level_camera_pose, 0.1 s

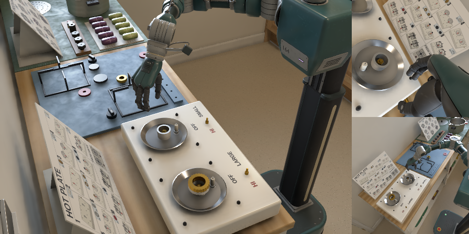R -91 752 967, 1 100 1, -52 1 -86, 53, tips 15 13 124, 24 81 126, 6 81 125, -10 40 66, -21 39 60. Base. Camera 1767, -1 65 76, 100 2 0
R477688492501600501448501414053t500500500i500500500m500500500r500500500l500500500 B500500500

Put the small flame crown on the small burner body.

B499452500
